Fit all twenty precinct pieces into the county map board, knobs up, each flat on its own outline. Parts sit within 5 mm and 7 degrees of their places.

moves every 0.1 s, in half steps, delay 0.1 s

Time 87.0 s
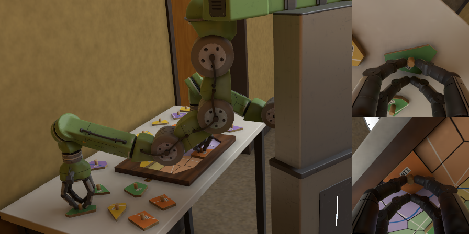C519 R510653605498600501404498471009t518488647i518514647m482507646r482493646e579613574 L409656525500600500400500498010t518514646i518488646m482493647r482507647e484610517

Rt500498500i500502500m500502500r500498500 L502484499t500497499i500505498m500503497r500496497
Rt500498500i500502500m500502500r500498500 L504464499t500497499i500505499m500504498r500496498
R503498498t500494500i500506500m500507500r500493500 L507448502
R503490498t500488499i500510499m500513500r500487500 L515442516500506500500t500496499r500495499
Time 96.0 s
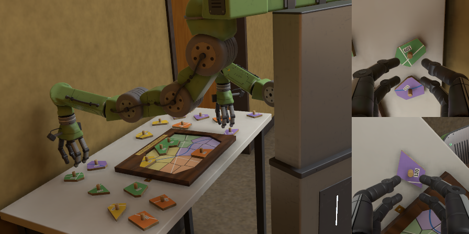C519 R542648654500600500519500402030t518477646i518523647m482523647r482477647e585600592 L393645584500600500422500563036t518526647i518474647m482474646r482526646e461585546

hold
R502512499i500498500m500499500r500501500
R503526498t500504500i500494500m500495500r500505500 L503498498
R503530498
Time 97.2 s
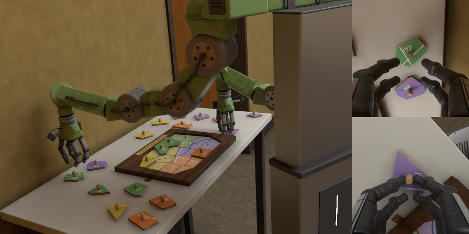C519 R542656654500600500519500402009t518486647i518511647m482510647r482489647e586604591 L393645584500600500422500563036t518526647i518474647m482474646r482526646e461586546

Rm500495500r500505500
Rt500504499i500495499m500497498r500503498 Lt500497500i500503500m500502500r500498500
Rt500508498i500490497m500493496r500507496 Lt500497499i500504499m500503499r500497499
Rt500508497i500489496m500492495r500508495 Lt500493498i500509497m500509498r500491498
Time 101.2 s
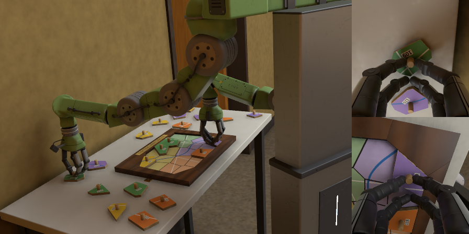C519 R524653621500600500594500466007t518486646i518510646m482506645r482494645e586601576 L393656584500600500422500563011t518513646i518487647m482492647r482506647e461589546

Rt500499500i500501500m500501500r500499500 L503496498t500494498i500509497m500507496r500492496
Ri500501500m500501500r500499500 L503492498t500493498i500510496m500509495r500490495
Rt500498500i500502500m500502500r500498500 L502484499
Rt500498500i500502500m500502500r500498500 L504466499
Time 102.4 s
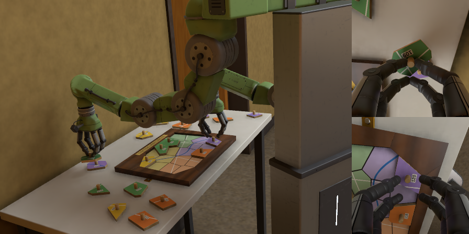C519 R528645626500600500595500467030t518477647i518523647m482523647r482478647e587597578 L415641595500600500409500541008t518512646i518488646m482493646r482505646e477594549

R574496592500494500500 L613500554499462498500
R577500600500494500500e507484542 L612500553499462498500
R578500601502492499500e507482548 L612500553499462498500
R580498600502492499500e506484554 L612500553499464498500
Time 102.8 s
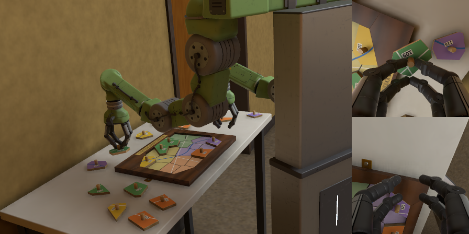C519 R544645647500600499596500472030t518477647i518523647m482523647r482477647e589594587 L439641607499600500401499513008t518512646i518488646m482493646r482505646e489599551

R581498602502494499500e507482561 L613500551500464497500
R578498601503494500500 L610498551502462499500
R577498600503494500500 L611500548499462498500
R578498601504494499500 L611500548499464498500e538498523
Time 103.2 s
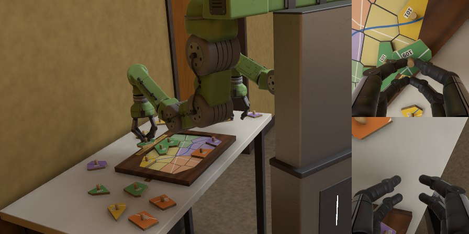C519 R561645670500600499597500477030t518477647i518523647m482523647r482477647e591590602 L463641620499600500401499484008t518513646i518488646m482493646r482505646e499602556

R577498600504492499500 L608500548502464499500e540494522
R572500593503494500500 L601504543502466499500
R565504584502496499500 L591510539500470497500
R547510560504496499500 L565520528500478497500
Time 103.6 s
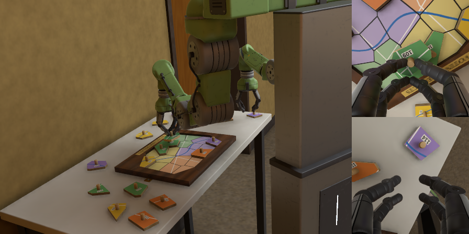C519 R577645692500600498598500481030t518477647i518523647m482523647r482477647e594583619 L486642631499600499409499459008t518513646i518488646m482493646r482505646e508602561

R528514536504496499500 L541528517502486499500
R512514516 L518526504
R501510504 L503518498502498499500
L499510496
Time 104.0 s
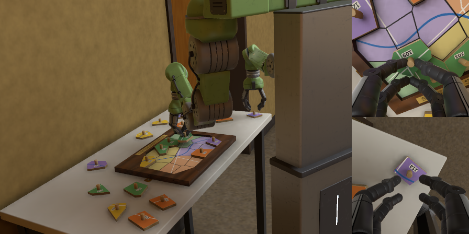C519 R583649700500600499599500483030t518477647i518523647m482523647r482477647e596583624 L494648635500600499413500451008t518513646i518488646m482493646r482505646e510605561

hold
hold
hold
hold
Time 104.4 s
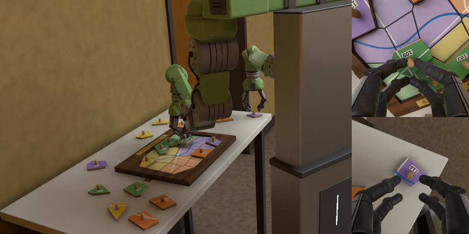C519 R582649700500600500599500483030t518477647i518523647m482523647r482477647e596583623 L494649635500600500413500451008t518513646i518488646m482493646r482505646e510605561

R499498496
R498496494 L496500495
R496496495
hold
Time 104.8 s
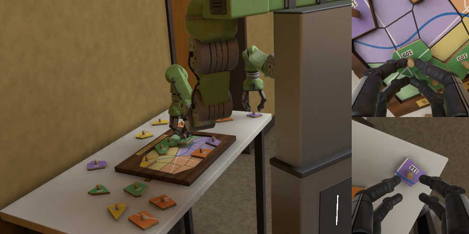C519 R582649700500600500599500483030t518477647i518523647m482523647r482477647e595583623 L493649634500600500413500451008t518513646i518488646m482493646r482505646e510606561

Lt500493497i500509497
hold
R500500497t500503500i500497500m500498500r500502500
R499508496t500506500i500494500m500495500r500505500 L499498498500498503500
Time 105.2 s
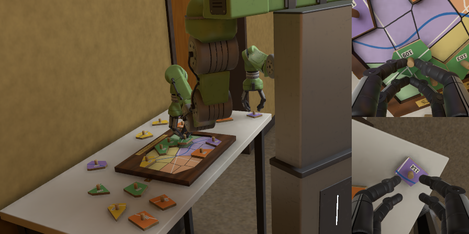C519 R582649700500600500599500484029t518477647i518523647m482523647r482477647e595583623 L493649634500600500413500451008t518512646i518488646m482493646r482505646e510606561

R499518496r500505500 L497500500498498504500
R499522496t500506500i500494500m500495500r500505500 L497502500
R500522497t500505500i500494500m500495500r500505500 L499504498
R500516497t500505500i500494500m500495500r500505500 L499506496
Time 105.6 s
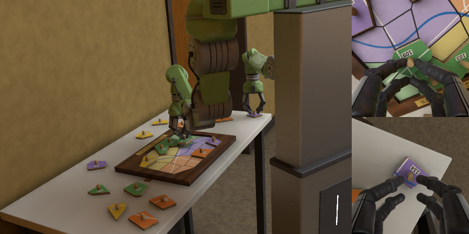C519 R582654700500600500599500483015t518485647i518516647m482517647r482483647e595585623 L493650635498600499414498450008t518512646i518488646m482493646r482505646e510605562

R500506497t500505500i500494500m500495500r500505500 L499510496501500502500
Rt500503500i500499500m500495500r500505500 L499512496
Rt500500499m500495500r500505500 L500510497
Rt500500499m500495500r500505500 L499504498
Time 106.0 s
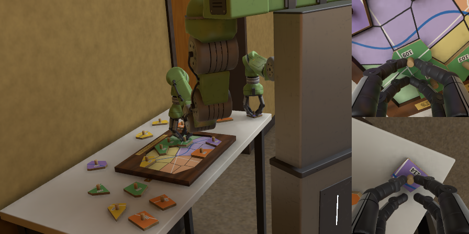C519 R582655700500600500599500484009t518488647i518513648m482512647r482489647e595586623 L493652635498600499413497450008t518512646i518488646m482493646r482505646e510607561

Rm500495500r500505500
Ri500499499m500495500r500505500
Rt500504499i500493498m500496498r500504498
Rt500507497i500488495m500492495r500509495 Lt500495498i500507497m500507497r500493497
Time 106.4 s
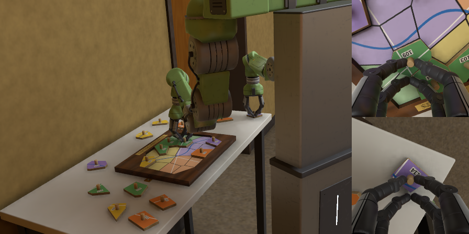C519 R582656700500600500599500483010t518487647i518513647m482507647r482493647e595586623 L493653635498600499414498450008t518512646i518488646m482493646r482505646e510607561

Rt500507497m500491495 Lt500498499i500503499m500503499r500497499
Rt500508497i500488496r500509496 Lt500501500i500499500m500499500r500501500
R500494497i500489496 Lt500501500i500499500m500499500r500501500
R500486497 Lt500502500i500498500m500498500r500502500
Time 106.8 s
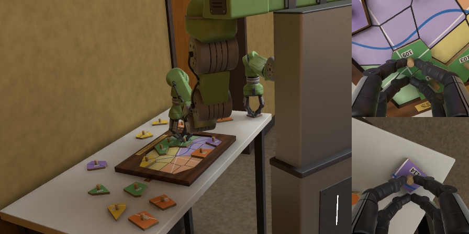C519 R582656700500600500599500483007t518488646i518512647m482506646r482495646e595586623 L493653635498600499414498450010t518514646i518487647m482492646r482506646e510607561

R499466496 Lt500502500i500498500m500498500r500502500
R495448494 Lt500505500i500495500m500494500r500506500
R485442484500506500500 L500490497t500509500i500490500m500487500r500515500
R472446471500512500500 L499480496t500507500i500492500r500514500
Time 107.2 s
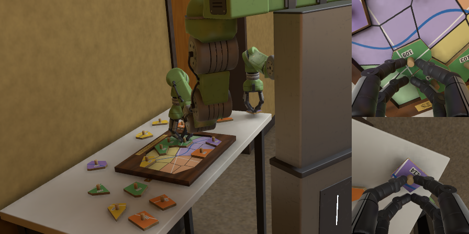C519 R581648699500600500599500483007t518488646i518512647m482506646r482495646e595583622 L493653635498600499414497450018t518518646i518484647m482488646r482510646e510606561

R449464451498520501500 L494470495t500503500
R429486431498528501500 L485464494m500496500
R416496418499534498500 L462470487
R410498413499536498500 L434482477
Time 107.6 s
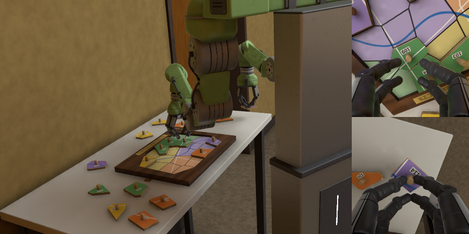C519 R570641687500600501594501466007t518488646i518512647m482506646r482495646e591586611 L491646634498600499413498450030t518523646i518477647m482478646r482522646e508604562

R407500413497536500500 L410490469
R407502413498536501500 L392496465
R407500413498538501500 L385498463500500497500
R410500413498538501500 L385498463
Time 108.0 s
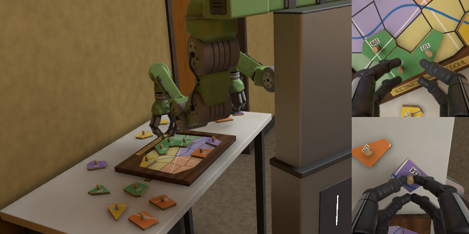C519 R550641668500600501581501442007t518488646i518512647m482506646r482495646e585592599 L470645627499600499413498450030t518523646i518477647m482477646r482523646e499603559

R411500415498538501500 L385498463
R411500415498536501500 L385498463
R412500416497536500500 L386498464
R412500416497536500500 L385498463
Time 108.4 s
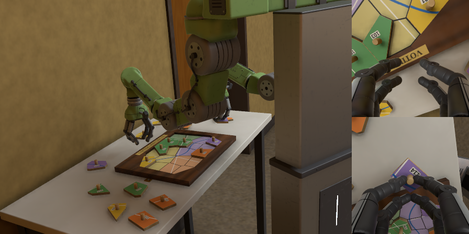C519 R530641650500600501562501421007t518488646i518512647m482506646r482495646e579595591 L444645619500600499413500450030t518523646i518477647m482477646r482523646e486599558

R412500416498536501500 L385498463501500502500
R415500416500536503500 L388498463
R420504423500534503500e464500480 L395500465
R429508431498532501500 L404502471501500502500
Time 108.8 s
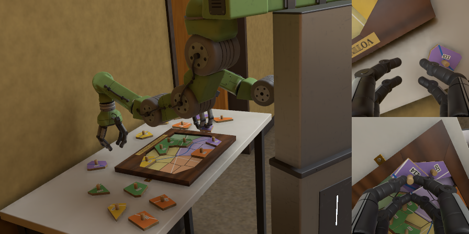C519 R511642631500600501538501407007t518488646i518512647m482506646r482495646e571596586 L419645610501600499413500450030t518523646i518477647m482477646r482523646e472592558

R448520446498524501500 L430510478
R468528469500514503500 L457514487
R488528484500508503500 L482514493
R499522496 L498510497
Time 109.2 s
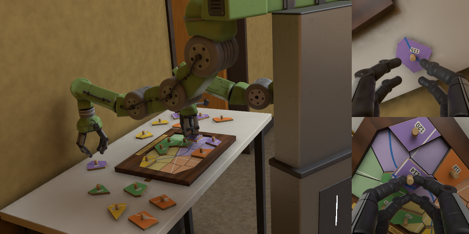C519 R501647621501600501523500403007t518488646i518512647m482506646r482495646e567599584 L404648606501600500413501450030t518523646i518477647m482477646r482523646e465587558

R504512499 L504504499
hold
hold
hold
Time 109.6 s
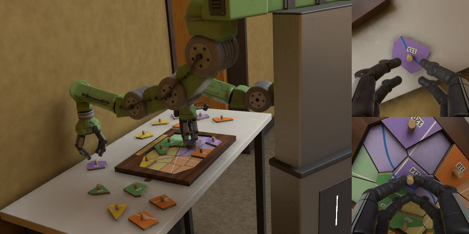C519 R501649621500600500522500402007t518488646i518512647m482506646r482495646e567600583 L404649606500600500413500450030t518523646i518477647m482477646r482523646e465587557

hold
L504498499
R506498501 L507498499
R507498502 L508496501
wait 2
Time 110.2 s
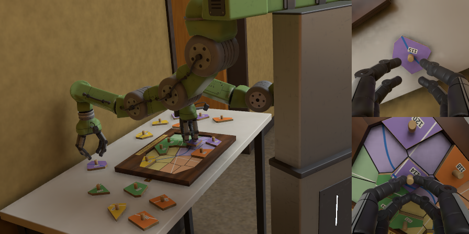C519 R501649621500600500522500402007t518488646i518512647m482506646r482495646e568600584 L405649606500600500413500450030t518523646i518477647m482477646r482523646e465588558

L503500498
R502500499 L502508496t500496500i500505500m500504500r500495500
R503502498500498500500 L500518497
R503502498 L502524499t500496500i500505500m500504500r500495500
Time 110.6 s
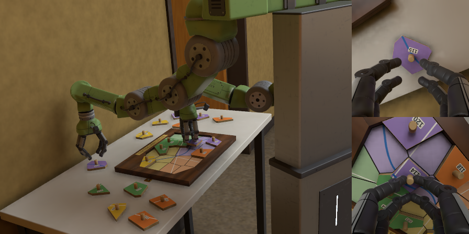C519 R501649621500600500522500403007t518488646i518512647m482506646r482495646e568600584 L405651606500600500413500450025t518520646i518479647m482479646r482521646e465588558

R503504498 L504522499t500496500i500505500m500504500r500495500
R502508499 L504514499t500496500i500505500m500504500r500495500
R502510499 L503506498t500496500i500505500m500504500r500495500
R502510499 Lt500496500i500505500m500504500r500495500
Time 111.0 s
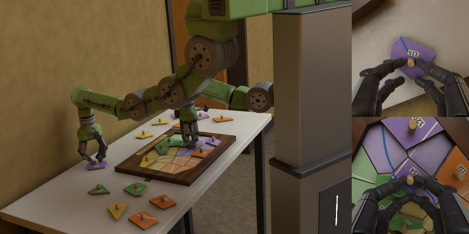C519 R501651621500600500523500403007t518488646i518512647m482506646r482495646e568601583 L405655606500600500413500450014t518515646i518485647m482484646r482515647e465589558

R502510499 L503498498t500496500i500505500m500504500r500495500
Lt500496500i500502500m500504500r500495500
Lt500501500i500500499m500504500r500495500
Li500500499m500504500r500495500
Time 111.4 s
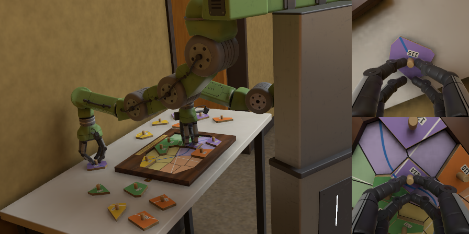C519 R501653621500600500523500403007t518488646i518512647m482506646r482495646e568602583 L405656606500600500413500450009t518512647i518487647m482488646r482509647e465589558

Lm500504501r500496500
Rt500506498i500492497m500493497r500506497 Lm500504500
Rt500502499i500497499m500498499r500502499 L504498499500498500500m500505500
Rt500499500i500501500m500501500r500499500 L504496499t500496499i500505499m500505498r500495498
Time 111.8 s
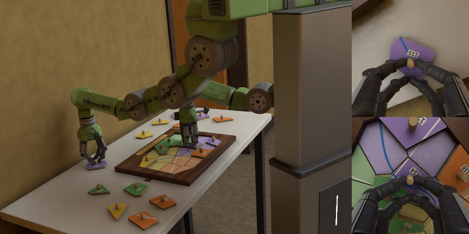C519 R501653621500600500523500403008t518488647i518512647m482506646r482494646e568602583 L405656606500600500414500450011t518514647i518487647m482492647r482506647e465589558

Rt500499500i500501500r500499500 L503492498t500492497i500510496m500509495r500489495
Rt500498500i500502500m500502500r500498500 L503484498i500511496m500510495r500488494
Rt500498500i500502500m500502500r500498500 L504464499t500493497
Rt500495500i500506500m500507500r500493500 L508446501
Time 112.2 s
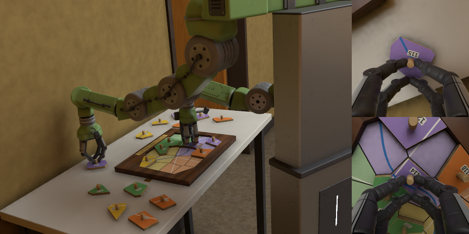C519 R501653621500600500523500403011t518486647i518513647m482508646r482492646e568602583 L405653606500600500414500449008t518512646i518489646m482493646r482504646e465589557

R504490499t500490500i500513500m500514500r500486500 L524442504
R504478499t500489499i500516499m500515500r500484500 L547448512
R510468503500498500500t500493500i500509500 L580466522
R519464508500496500500i500502500 L609486532499498498500
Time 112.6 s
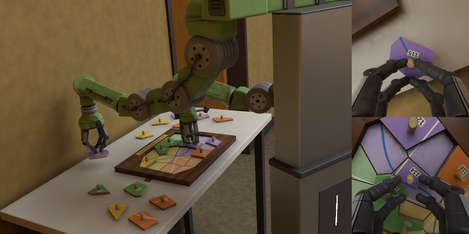C519 R501650621500600500523500403035t518475646i518526646m482522646r482478646e568600584 L412642608499600500414500449007t518512646i518489646m482493646r482504646e472591558

R543472520500492500500m500503500 L628496538499496498500
R569482533500486500500 L635498540
R593490545500480500500 L637500540499498498500
R610496551500478500500 L637498540
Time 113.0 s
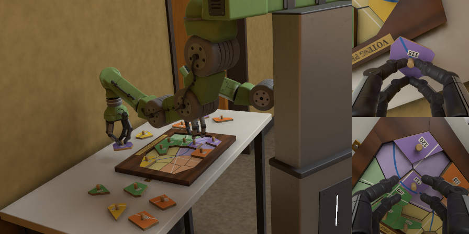C519 R512645627499600500531501405037t518474647i518526647m482526646r482475646e576599584 L438641617499600500415500447007t518512646i518489646m482493646r482504646e487599558

R620500557499476498500 L637500540499498498500
R618500558500476497500 L636500539499496498500
R618500558500476497500 L635500540
R619500559500474497500 L635498540500498497500
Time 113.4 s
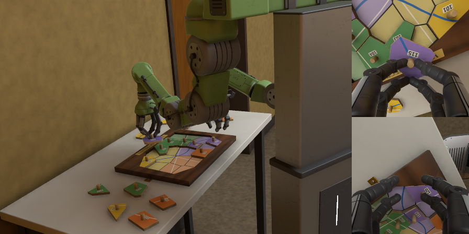C519 R537645640499600500548500412036t518474647i518526647m482526646r482475646e589599583 L468641627499600500416499445007t518512646i518489646m482493646r482504646e501602560

R618500561500474497500 L635500540500498497500
R618500561502476499500 L633500538500498500500
R621500558502476499500 L633498538500498500500
R621498555500476497500 L633498538500496497500
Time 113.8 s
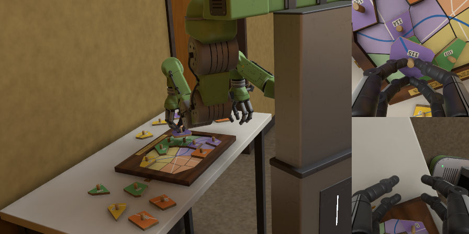C519 R563645654499600500564501423036t518474647i518526647m482526646r482475646e596597586 L497642637499600500417499444007t518512646i518489646m482493646r482504646e513603565

R620498554500476497500 L631498538
R616498555502476499500 L627498536502498499500
R601500548502478499500 L610498531502498499500
R581498539502482499500 L590498524
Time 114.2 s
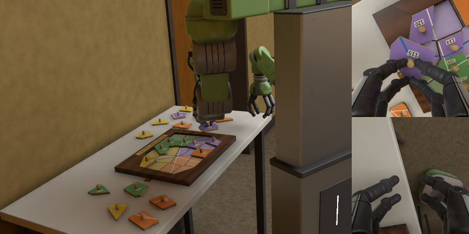C519 R589645667499600499576500436036t518474647i518526647m482526646r482475646e602594592 L526642646499600499418499442007t518512646i518489646m482493646r482504646e524600573

R550496525500490497500 L555498516
R522498508502496496500 L524498504
R506498501503498498500
R500496497 L498498497
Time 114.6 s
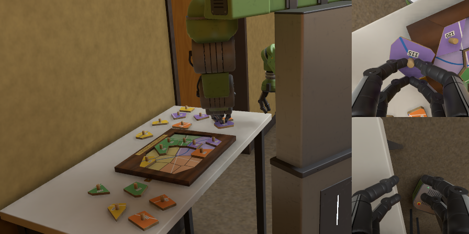C519 R598645672500600500581500441036t518474647i518526647m482526646r482475646e604593595 L536642649500600499419499442007t518512646i518489646m482493646r482504646e528598575

L499498498
hold
hold
hold
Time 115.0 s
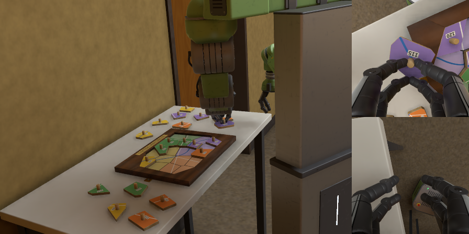C519 R598645672500600500581500441036t518474647i518526647m482526646r482475646e604593595 L536642649500600500419500442007t518512646i518489646m482493646r482504646e528598575

R498498497 L496498495
R495498496 L494498495
hold
hold
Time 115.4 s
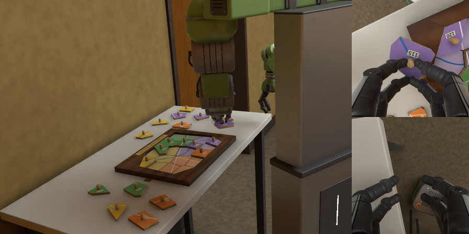C519 R598645672500600500581500441036t518474647i518526647m482526646r482475646e604593595 L536642649500600500419500442007t518512646i518489646m482493646r482504646e527598575

hold
R499498496 B500499502
B499494509
B498487521
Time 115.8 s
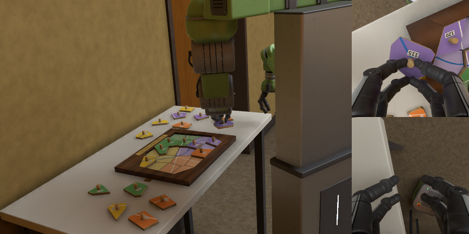C519 R597645672500600500582500442036t518474647i518526647m482526646r482475646e604593596 L535642649500600500419500441007t518512646i518489646m482493646r482504646e528598575

B498479534
B497471545
B497464554
B497460563
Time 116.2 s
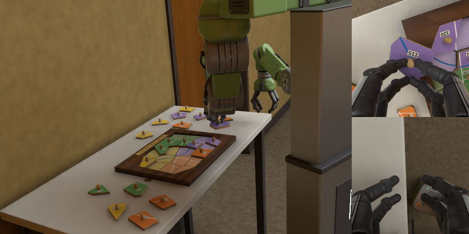C519 R588645679500600500588500453036t518474647i518526647m482526646r482475646e604593604 L529642648500600500428500431007t518512646i518489646m482493646r482504646e532598573

B497456570
B496454573
B496452575
B497453575
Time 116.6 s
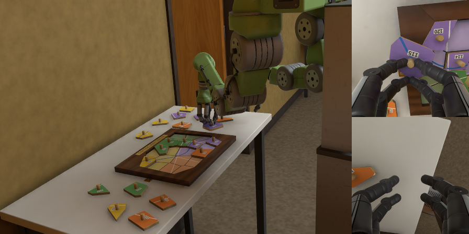C519 R570645688500600500597500474036t518474647i518526647m482526646r482475646e603593619 L520642645500600500445500417007t518512646i518489646m482493646r482504646e539598573

B497454573
R499498498 B497456569
B497461561
B497466554
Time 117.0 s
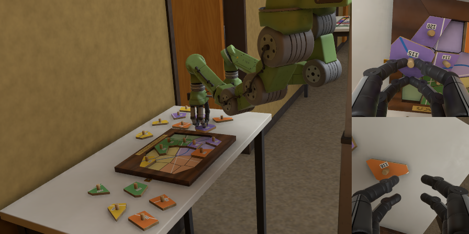C519 R552645693500600500600500495036t518474647i518526647m482526646r482475646e598593632 L512642640500600500463500407007t518512646i518489646m482493646r482504646e546598573

B497473544
B498479533
B499487520
hold
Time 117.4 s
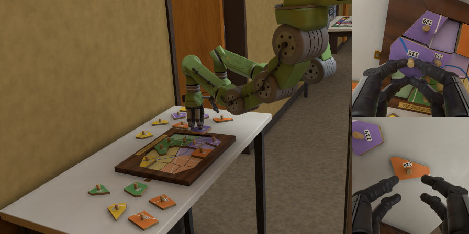C519 R543645694500600500600500505036t518474647i518526647m482526646r482475646e595593638 L509642637500600500473500404007t518512646i518489646m482493646r482504646e549598574

hold
hold
hold
hold
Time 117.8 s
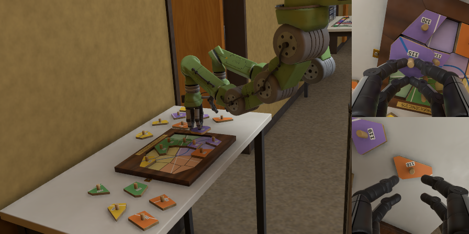C519 R542645693500600500600500506036t518474647i518526647m482526646r482475646e595593638 L508642637500600500474500404007t518512646i518489646m482493646r482504646e549598574

hold
hold
hold
hold
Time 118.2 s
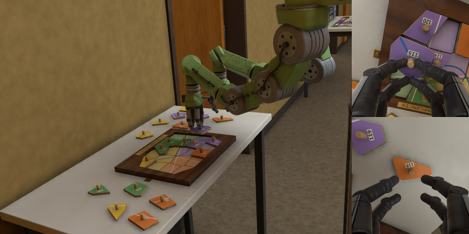C519 R543645694500600500600500505036t518474647i518526647m482526646r482475646e595593638 L509642637500600500473500404007t518512646i518489646m482493646r482504646e549598574

Rt500503500i500497500m500498501r500502501
Rt500503499i500497499m500498500r500502500
Rt500506498i500491498m500492498r500508498
Rt500501500i500499500m500499500r500501500
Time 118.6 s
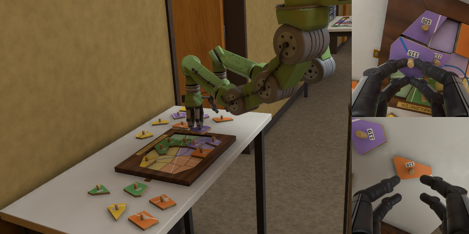C519 R543645694500600500600500505029t518477646i518522646m482523646r482477646e595593638 L509642637500600500473500404007t518512646i518489646m482493646r482504646e549598574

Rt500503500i500496499m500496499r500505499 L503498498
R503502498t500498501i500503501m500502501r500498501 L503504498
R503504498i500502501 L503510498
R502510499 L503518498
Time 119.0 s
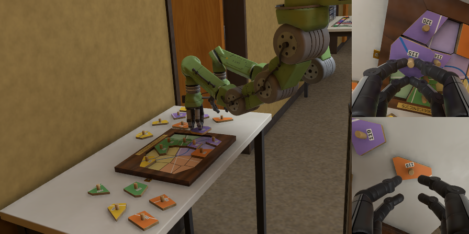C519 R543645694500600500600500505028t518477646i518522646m482522646r482479646e596594638 L509643637500600500473500404007t518512646i518489646m482493646r482504646e549599574

R502516499 L503526498
R502516496 L500526497
R502510496 L500520497
R500504497
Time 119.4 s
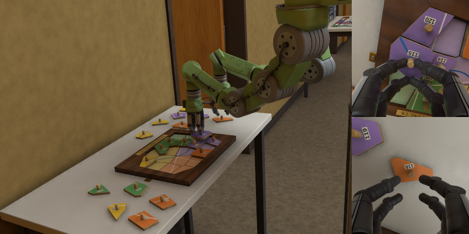C519 R543649694500600500600500505030t518477646i518523647m482523646r482478646e596595638 L509649637500600500473500404007t518512646i518489646m482493646r482504646e550601573

hold
hold
hold
R503510498t500505500i500495500m500495500r500505500 L502502499
R503520498 L502506499
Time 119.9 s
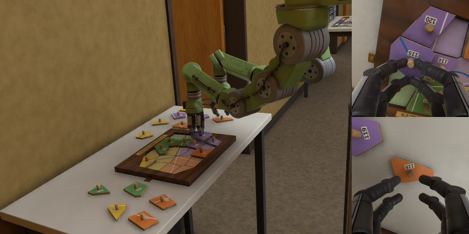C519 R543649694500600500600500505029t518477647i518523647m482523646r482478647e596596638 L509649637500600500473500404007t518512646i518489646m482493646r482504646e550601573

R502524499t500505500i500495500r500505500 L500510497
R502524499t500505500i500495500m500495500r500505500 L500512497
R502516499t500505500i500495500m500495500r500505500 L500510497
R500506497t500505500i500495500m500495500r500505500 L502508496
